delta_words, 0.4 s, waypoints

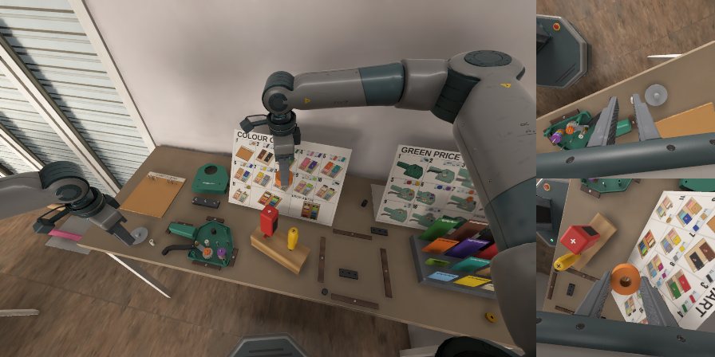R 49 496 447, 9 100 0, -4 1 100, 51. L -422 612 296, 0 100 0, -88 0 47, 26. Base. Camera 762, 0 76 65, 100 0 0

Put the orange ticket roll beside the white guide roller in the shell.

R left 147 down 73 near 25 ccw 11 close 10 L right 0 B500500500
